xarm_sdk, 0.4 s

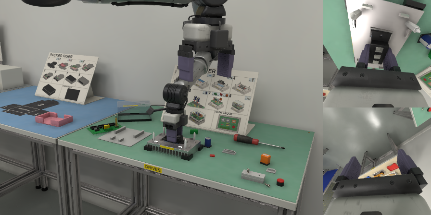R 513 -59 1233, 0 0 -100, 0 100 0, 94. L 95 136 902, -1 1 -100, -51 86 1, 35. Base. Camera 1050 -487 1349, -83 49 -28, 50 86 1
right.set_servo_cartesian([513.3, -59.2, 1232.8, 180.0, 0.0, -180.0])
right.set_gripper_position(850)
left.set_servo_cartesian([94.7, 135.9, 901.7, 179.3, -0.1, -149.6])
left.set_gripper_position(320)
base.move(0.0, 0.0, 0.0)

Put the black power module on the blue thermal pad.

right.set_servo_cartesian([513.4, -59.9, 1232.8, 180.0, 0.0, -180.0])
left.set_servo_cartesian([94.7, 135.9, 901.8, 179.2, -0.1, -149.6])
left.set_gripper_position(456)
